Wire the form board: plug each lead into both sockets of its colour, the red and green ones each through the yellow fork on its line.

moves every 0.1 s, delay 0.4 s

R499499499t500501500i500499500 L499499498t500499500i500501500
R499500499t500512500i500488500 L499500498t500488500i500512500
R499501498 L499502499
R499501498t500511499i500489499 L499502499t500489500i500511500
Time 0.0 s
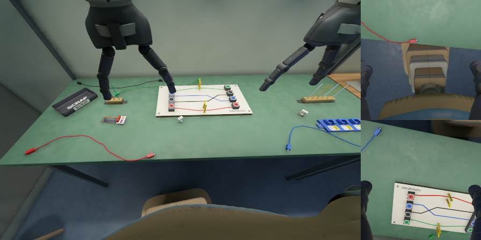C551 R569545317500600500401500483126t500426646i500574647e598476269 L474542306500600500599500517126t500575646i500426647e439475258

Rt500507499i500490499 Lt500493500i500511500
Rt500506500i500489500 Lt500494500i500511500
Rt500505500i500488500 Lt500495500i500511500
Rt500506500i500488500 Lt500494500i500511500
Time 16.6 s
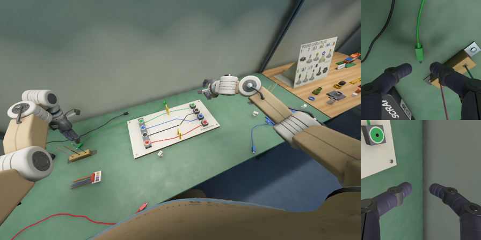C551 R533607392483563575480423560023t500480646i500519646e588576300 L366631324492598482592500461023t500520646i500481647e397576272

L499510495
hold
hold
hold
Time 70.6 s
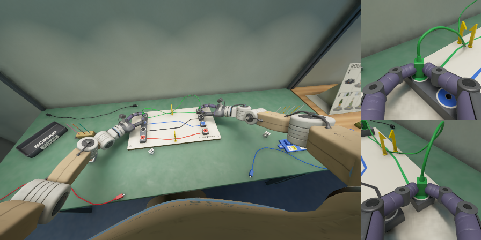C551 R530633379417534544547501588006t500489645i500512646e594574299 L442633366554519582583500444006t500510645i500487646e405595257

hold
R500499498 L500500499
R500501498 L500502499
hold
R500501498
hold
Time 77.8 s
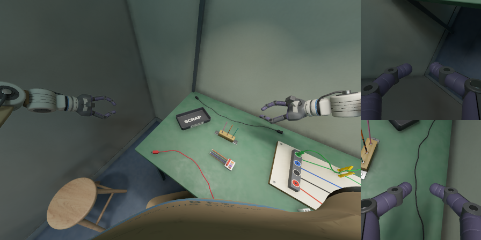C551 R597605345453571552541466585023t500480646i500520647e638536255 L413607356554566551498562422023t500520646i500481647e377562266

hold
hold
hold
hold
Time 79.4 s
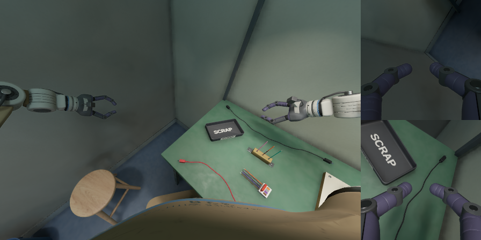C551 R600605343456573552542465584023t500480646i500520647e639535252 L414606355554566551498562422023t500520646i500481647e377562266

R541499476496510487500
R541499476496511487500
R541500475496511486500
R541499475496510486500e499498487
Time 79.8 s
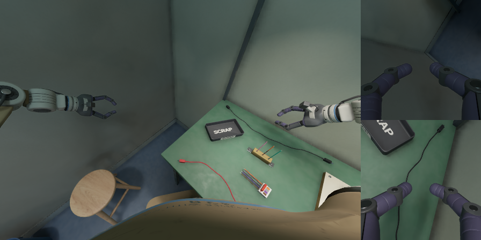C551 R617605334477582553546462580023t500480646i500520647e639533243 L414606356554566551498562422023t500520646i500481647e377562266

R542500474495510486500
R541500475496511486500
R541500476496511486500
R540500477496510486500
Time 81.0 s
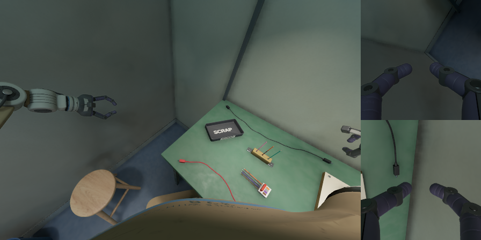C551 R671612304543587524554454571023t500480646i500520647e639529240 L414607356554566552498563422023t500520646i500481647e377562266

R500524502485499506500
R500522501486499506500
R499517501488499504500
R499510500492500502500
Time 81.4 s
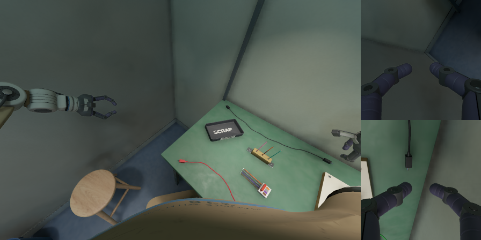C551 R675624303536593500556478579023t500480646i500520647e637536258 L414607356554566552498562422023t500520646i500481647e377562266

R500503499496500501500
hold
hold
hold
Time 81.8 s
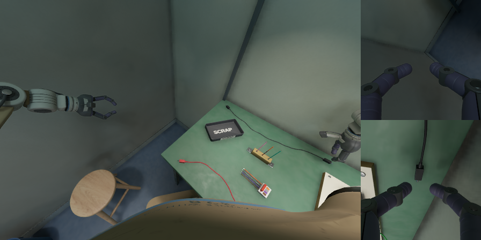C551 R674633304529594483556498583023t500480646i500520647e631545275 L414607355554566552498562422023t500520646i500481647e377562266

R500503498501504499500
R500508498501507499500
R501511497501507500500
R502513497500507500500
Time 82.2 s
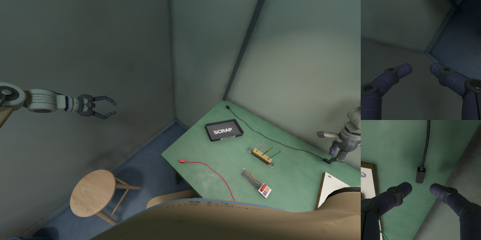C551 R675634304528594480556501583023t500480646i500520647e630546276 L414607355554566552498563422023t500520646i500481647e377562266

R502513497
R500510498
R500506497
R499501498501500500500
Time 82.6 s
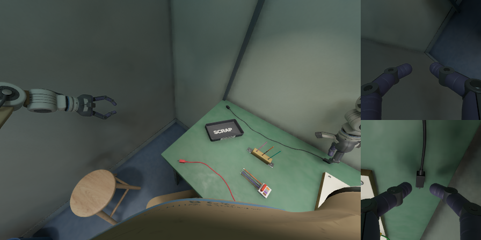C551 R675637303527594479562500578023t500480646i500520647e628549279 L414607355554566551498562422023t500520646i500481647e377562266

R499500498
hold
R499499498t500500501
R499497498
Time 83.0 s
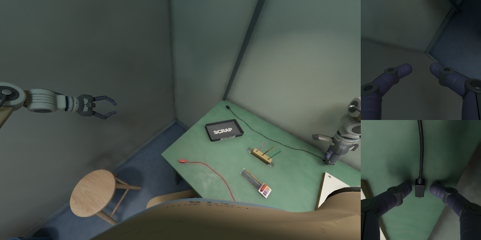C551 R676642303526594478565500576023t500480646i500519646e625554284 L414607355554566551498562422023t500520646i500481647e377562266

R499496497
R499496497
hold
hold
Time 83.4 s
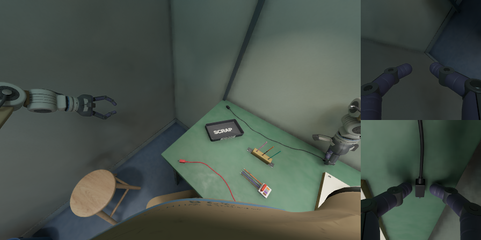C551 R676642303526594478565499576023t500480646i500519647e625553283 L414607355554566551498562422023t500520646i500481647e377562266

hold
hold
hold
R498497497
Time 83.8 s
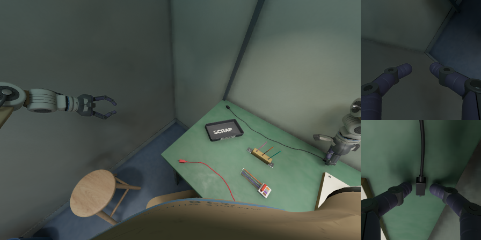C551 R676642302526594478565499576023t500480647i500519647e626552282 L414607355554566551498562422023t500520646i500481647e377562266

hold
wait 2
R498499499t500506500i500495500
R498500499
Rt500506500i500495500
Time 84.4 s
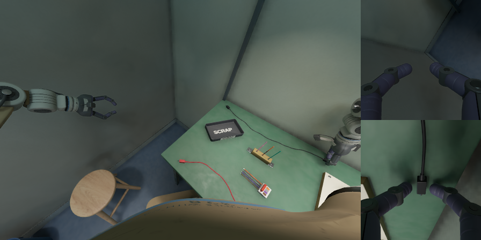C551 R676641302526594478565499576023t500480647i500519647e626552281 L414607355554566551498563422023t500520646i500481647e377562266

R499498498t500506500i500495500
Rt500506500i500495500
Rt500502499i500498499
Rt500510495i500484493
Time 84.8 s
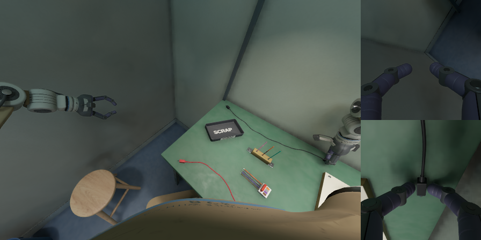C551 R676642302526594478565499576013t500486647i500515647e626552281 L414607355554566551498562422023t500520646i500481647e377562266

Rt500519489i500471484
Rt500525485i500464477
Rt500524486i500465478
hold
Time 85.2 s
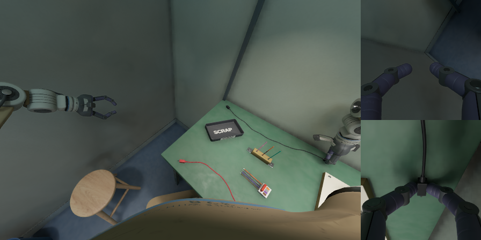C551 R676642302526594478565499576009t500488646i500514647e626552281 L414607355554566551498562422023t500520646i500481647e377562266

Rt500523487i500464478
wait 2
R499489498503501500500
R499478497508502499500
R499467496513502499500
R498458496516502499500
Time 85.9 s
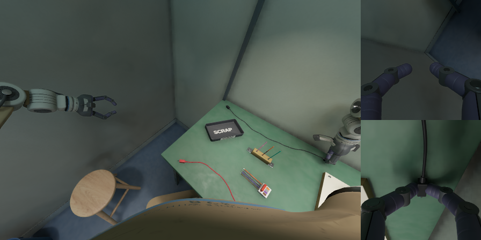C551 R676642302526594478565499576006t500490645i500513646e626552281 L414607355554566551498562422023t500520646i500481647e377562266

R497454495518503499500 L498499499
R495455495518504500500e509472448 L496499500501499502500
R489459494518504502500e503478449 L490499500503497506500
R483466492517505504500e499483452 L482499501504495510500
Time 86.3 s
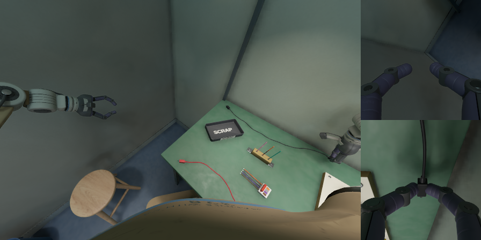C551 R676634302527596488567490574006t500490645i500513646e634543268 L414606355554566551498562422023t500520646i500481647e377562265

R478475491515506506500 L476499502505493513500
R475486491512507507500 L473499503506492514500
R473492492510506508500 L472499504507491515500
R473496492508505508500 L473499503507491515500
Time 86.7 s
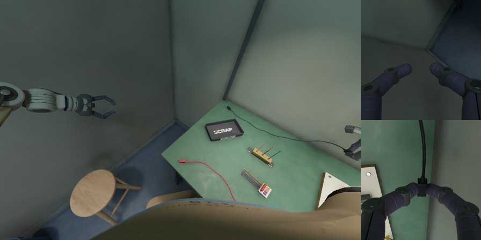C551 R672613300527595515571470564006t500490645i500513646e638527239 L411606356549568555496564424023t500520646i500481647e375562264

R474498492507505508500 L472500503507492516500
R474498492507505508500 L472500504507492516500
R475497492507505508500 L472500504506491515500
R477498492506505507500 L475500503506492514500
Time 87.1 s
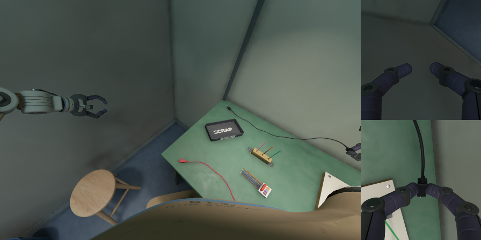C551 R662608298520594529580467551006t500490645i500513646e636525226 L399606359526571566490570429023t500520646i500481647e372563259

R482498494505504505500 L481499502505494511500
R487498495504502504500 L486500501503496507500
R493499497502501502500 L493499500502498504500
L498499499
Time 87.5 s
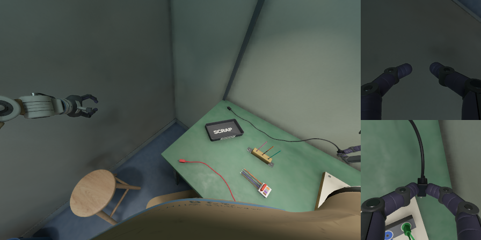C551 R650607295513592537587472541006t500490645i500513646e633526216 L386607361501567574482573434023t500520646i500481647e370565255

hold
R500498499
hold
hold
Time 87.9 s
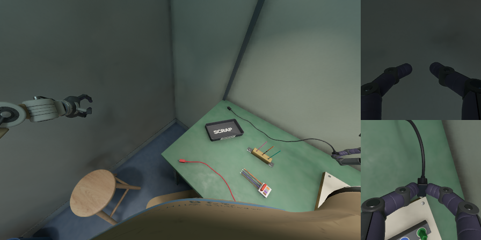C551 R646607294510591541589473536006t500490645i500513646e632527213 L381607362492564577478574436023t500520646i500481647e370565254

L500498499e506510501
Le512522500
R499499499 Le516526500
Le519526501
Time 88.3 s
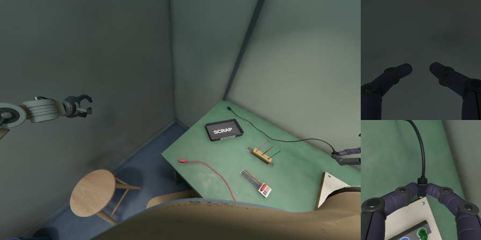C551 R646607294510591541589474537006t500490645i500513646e632527213 L381607362491564577478574436023t500520646i500481647e370566254

Le522525503
Le525525504
Le527524505
Le529522506
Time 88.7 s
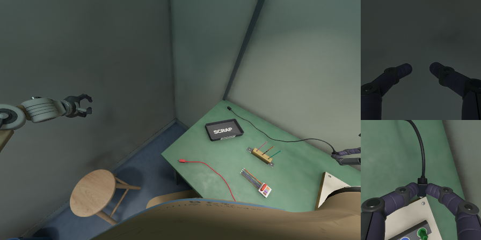C551 R646607294510591541589474537006t500490645i500513646e632527213 L381607362492564577478574436023t500520646i500481647e374573254

Le531519507
Le533517508
Le532514508
Le531510508
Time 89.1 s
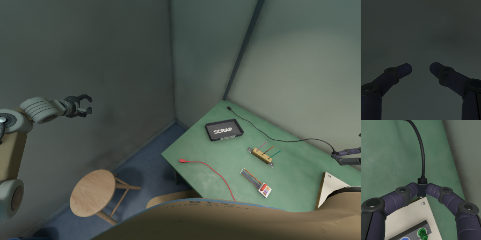C551 R646607294510591541589474537006t500490645i500513646e632527213 L381607362492564577478574436023t500520646i500481647e388586256

L499499499e521506505
Le508502501
hold
hold
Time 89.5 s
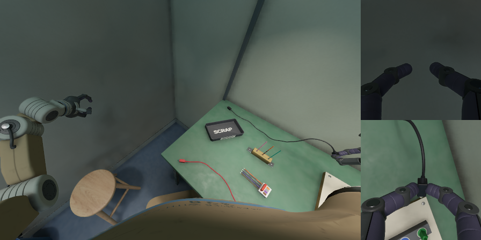C551 R646607294510591541589474537006t500490645i500513646e632527213 L381607362492564577478574436023t500520646i500481647e398591259

hold
hold
R499498500
R499498501 B500500498
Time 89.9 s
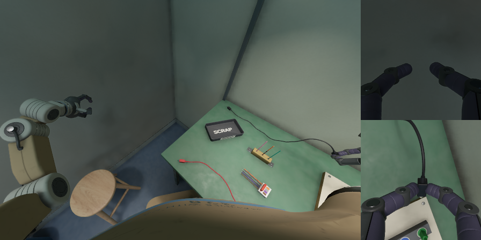C551 R646607294510591541589474537006t500490645i500513646e632527213 L381607362491564577478574436023t500520646i500481647e404593260

R498498502500499500500 B500500497
R497498502 B500500496
R496499504500499500500 B500500496
R496499505 B500499495
R496498506500499500500 B500499493
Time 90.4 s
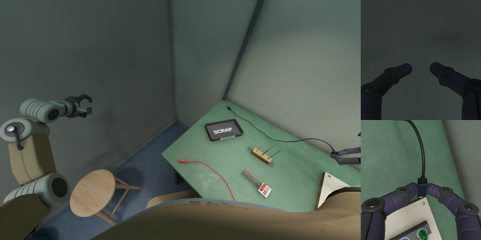C551 R645607294510591541589474537006t500490645i500513646e632527214 L381607362491564577478574436023t500520646i500481647e404593260

R496498506500498500500 B500499492
R495498507 B499500492
R493498509501498500500 B499500491
R492498509501498500500 B500499489
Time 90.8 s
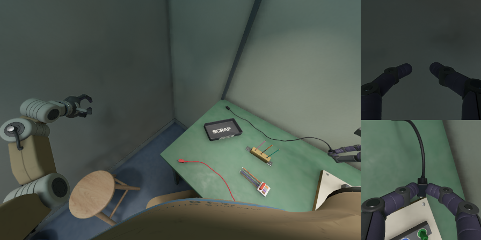C551 R644607296509591541589474538006t500490645i500513646e633527216 L381607362491564577478574436023t500520646i500481647e404593260

R493498510500498500500 B500499489
R493499512500497500500 B499499488
R491498512500497500500 B499499487
R491498511500498500500 B500499486
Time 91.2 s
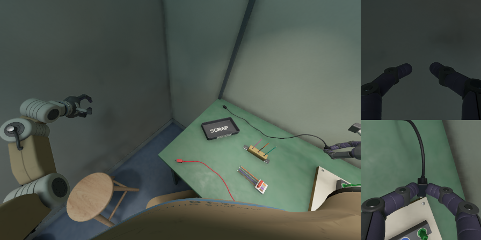C551 R642607301508591541588474541006t500490645i500513646e635527220 L381607362491564577478574436023t500520646i500481647e404593261

R490499513500497500500 B500499485
R489498515500497500500 B500499485
R489498515501497500500e504508515 B499499484
R488498515501497500500t500522488i500464477e503507518 B499498483
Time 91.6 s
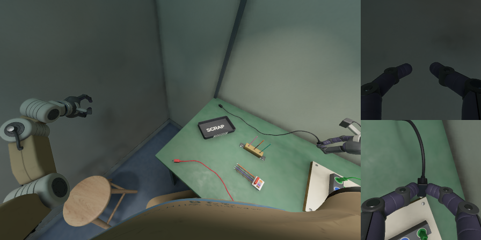C551 R639607305506591541586474544006t500490645i500513646e636528224 L381607362491564577478574436023t500520646i500481647e404593260

R487498515500496500500 B499498482
R486499516500496500500 B500499481
R486498516500496500500 B500499481
R484498517500496500500 B499498480
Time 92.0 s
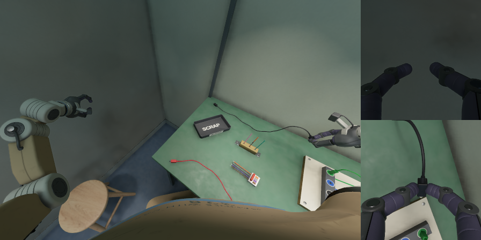C551 R634608313504591542584474548006t500490645i500513646e638530231 L381607362491564577478574436023t500520646i500481647e405593260

R485498517501496500500 B499498480
R485498517501496500500 B499499479
R483498518500496500500 B499499479
R481498518500496499500 B499498479
